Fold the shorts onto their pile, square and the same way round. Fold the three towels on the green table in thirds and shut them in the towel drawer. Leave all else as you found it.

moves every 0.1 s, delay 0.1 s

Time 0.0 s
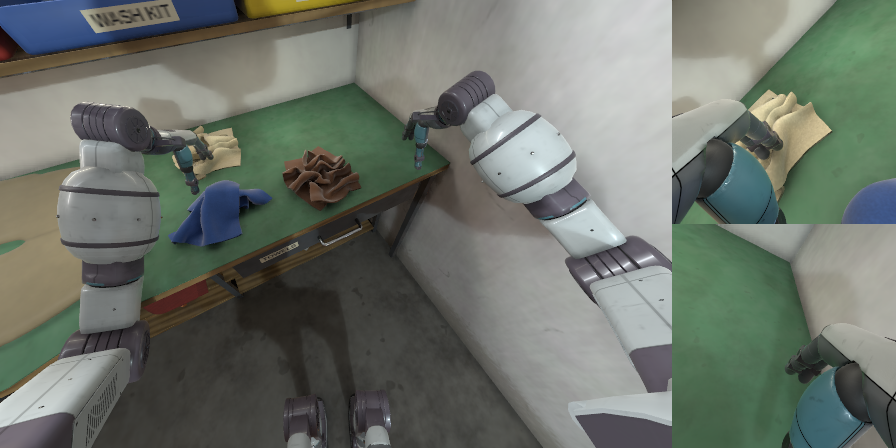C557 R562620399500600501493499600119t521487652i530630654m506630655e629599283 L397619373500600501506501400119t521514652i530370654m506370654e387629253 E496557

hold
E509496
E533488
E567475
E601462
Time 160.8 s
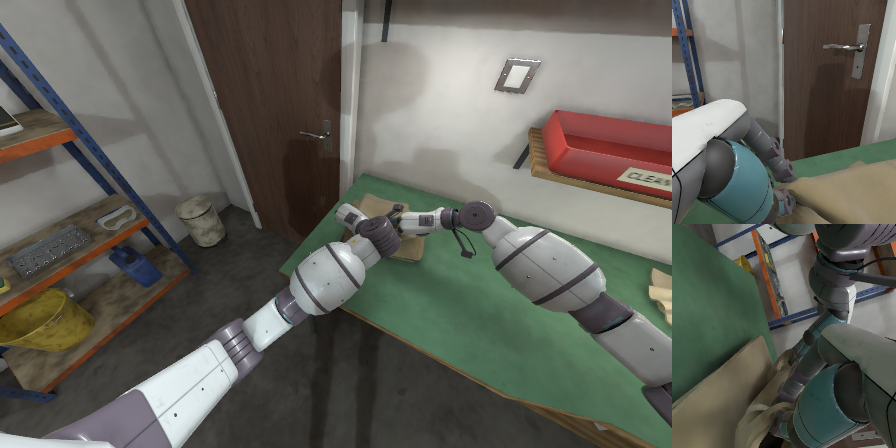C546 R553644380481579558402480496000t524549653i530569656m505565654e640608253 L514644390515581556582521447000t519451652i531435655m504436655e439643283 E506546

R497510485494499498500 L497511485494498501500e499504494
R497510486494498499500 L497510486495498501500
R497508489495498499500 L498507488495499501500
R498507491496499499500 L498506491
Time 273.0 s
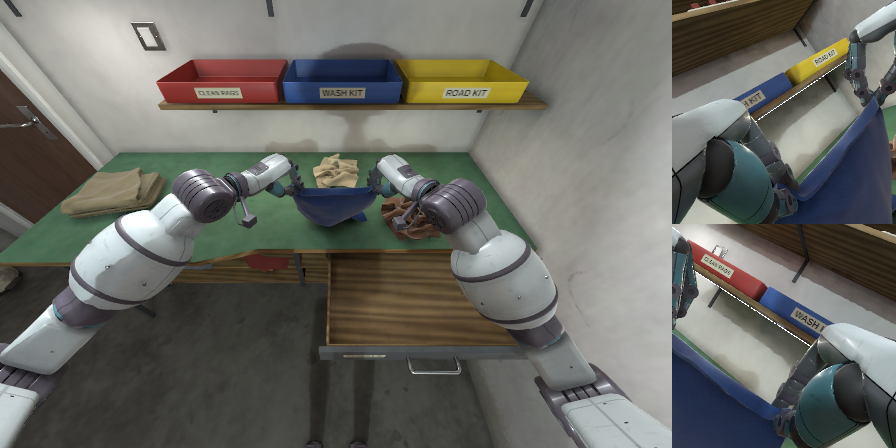C548 R527601373475579556468439573000t519552652i529569655m505565653e616635252 L471601373535580549452560436000t520453653i530437655m506438654e362616256 E500549

R501486497504498502500 L500486497504495497500
R501491498503499501500 L500491498503497498500
R501496499
hold
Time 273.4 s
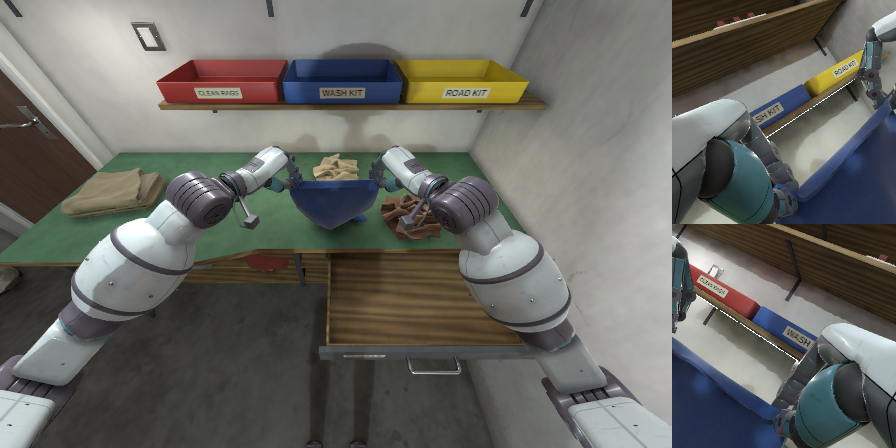C548 R527594372472575560468434568000t519552652i529568655m505565653e617634251 L471595371535575556460566437000t520453653i530437655m506438654e365621253 E500549

L500500500500499500500
hold
hold
R500499500
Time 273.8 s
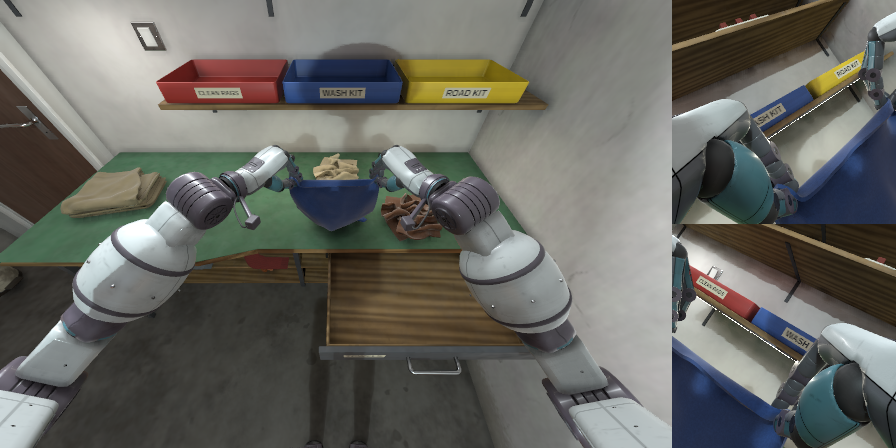C548 R527594372472575560468433567000t519552652i529568655m505565653e617634251 L471594371535575557461567437000t520453653i530437655m506438654e366622253 E500549

hold
hold
hold
hold
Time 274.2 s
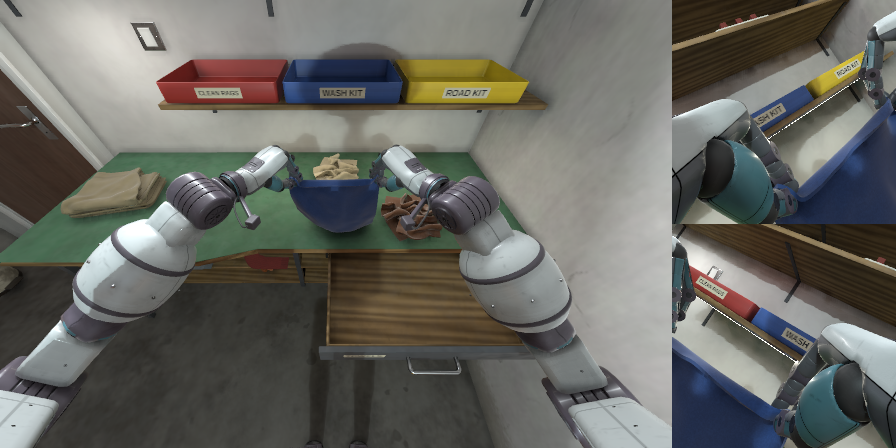C548 R527594372472575560468433567000t519552652i529568655m505565653e617634251 L471594371535575557461567437000t520453653i530437655m506438654e366622253 E500549

hold
hold
hold
hold
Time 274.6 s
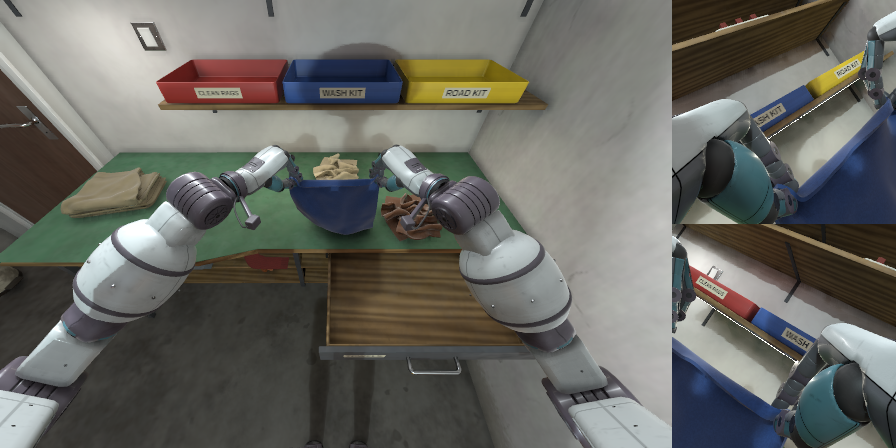C548 R527594372472575560468433567000t519552652i529568655m505565653e617634251 L471594371535575557460567437000t520453653i530437655m506438654e366622253 E500549

hold
hold
hold
hold
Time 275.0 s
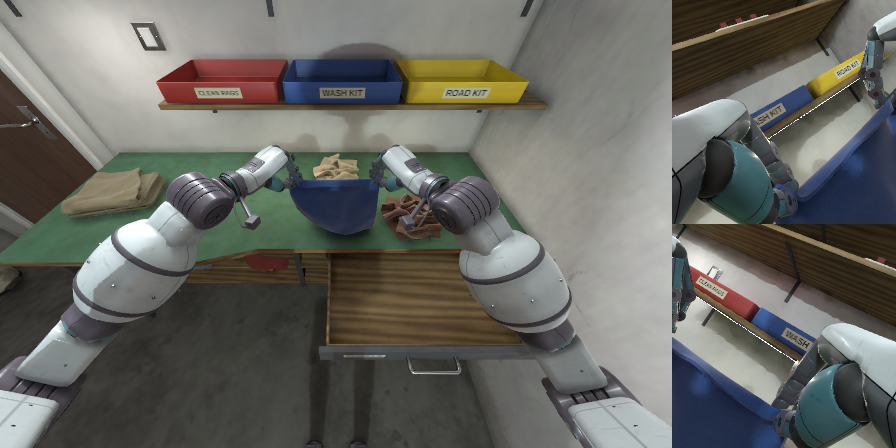C548 R527594372472575560468433567000t519552652i529568655m505565653e617634251 L471594371535575557460567437000t520453653i530437655m506438654e366622253 E500549

R500492500502500501500 L500492500502499499500
R501482500505501503500 L500482500505498498500
R501472500507502504500 L500471500507496496500
R501466501509502504500 L500465500508495495500
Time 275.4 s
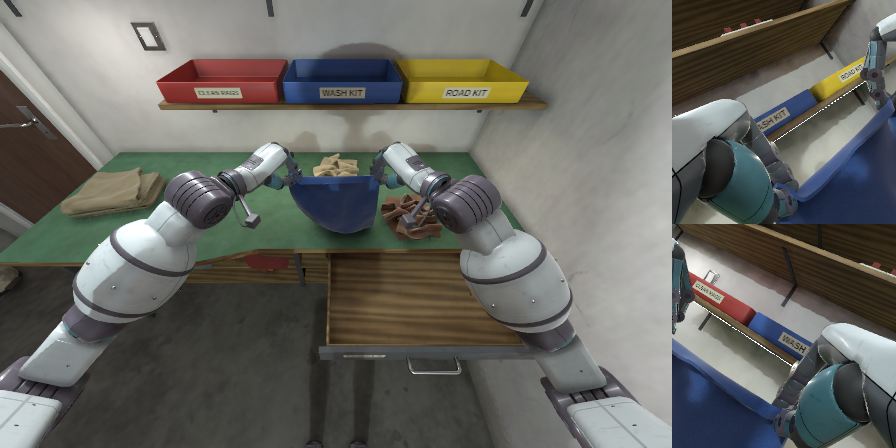C548 R527590372471572563470431565000t519552652i529568655m505565653e617634251 L471591372535572560462569438000t520453653i530437655m506438654e368623253 E500549

R500463502510502504500t506529486 L500463501509495495500
R500463502510502504500 L500463502510495495500
R500463502510502504500 L501463502510495495500
R500463502511502504500 L501463503510495495500
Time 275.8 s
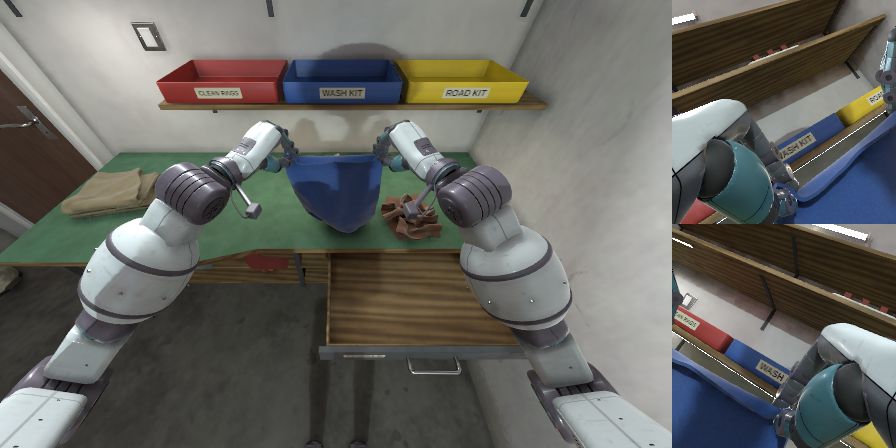C548 R527575373469561573476421556000t519552652i529568655m506565653e612636255 L471575372536561570472579446000t520453653i530437655m506438654e375629256 E500549

R501463503511503505500 L501462503510495496500
R500463504510503504500 L501462503511495496500
R500462505510503504500 L501463504511494496500
R500463505511503504500 L500465506510494496500
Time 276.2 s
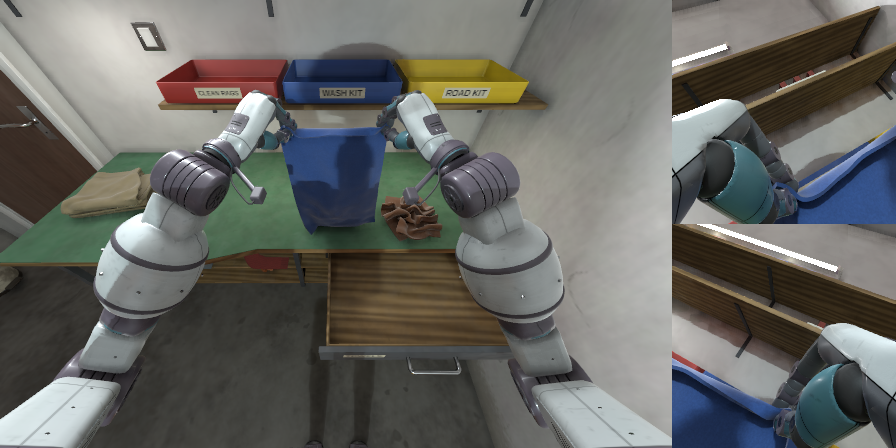C548 R527558374468548582483412545000t519552652i529568655m506565653e605638260 L471558374534548581481588456000t520453653i530437655m506438654e385633261 E500549

R500468505510503504500 L501467506509495497500
R500471505509503503500 L501471505508496497500
R499478504506502502500 L500478503507497498500
R499485503504501501500 L500485502505498498500
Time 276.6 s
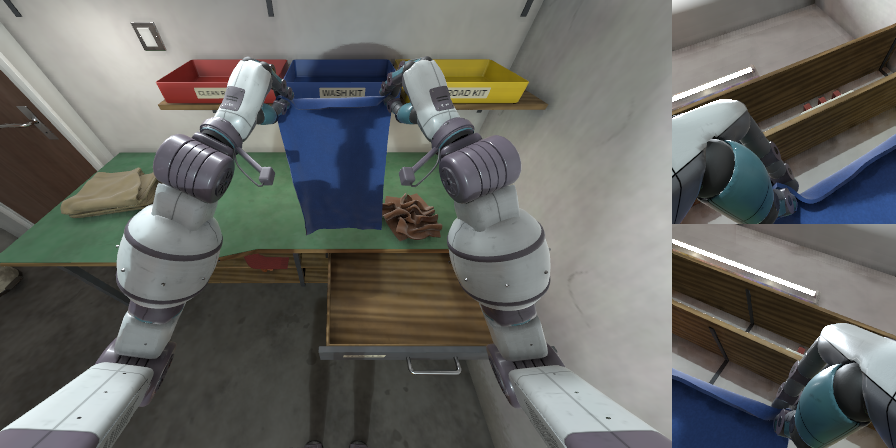C548 R527544377470535589489406533000t519552652i529568655m506565653e596639267 L471544376531535588488593467000t520452653i530437655m506438654e397636268 E500549

R500492501503501501500 L500493501
hold
L500499500
hold
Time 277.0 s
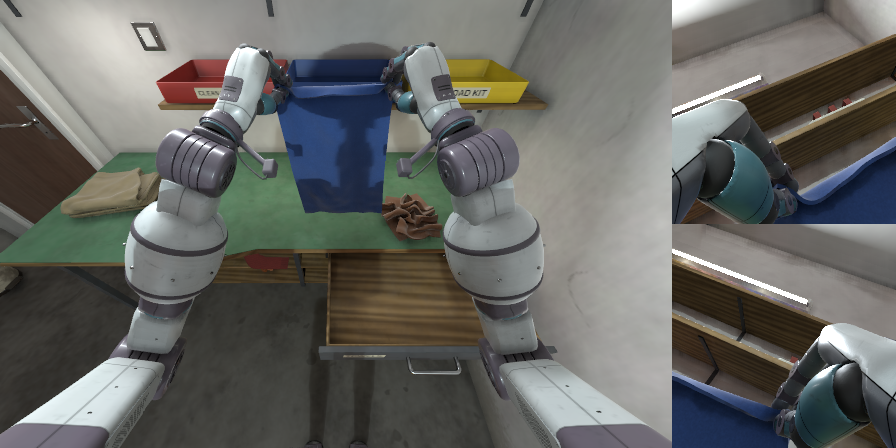C548 R527539378470531590491405530000t519552652i529568655m506565653e593639269 L471540377530531590490595470000t520452653i530437655m506438654e400637270 E500549

hold
hold
hold
hold
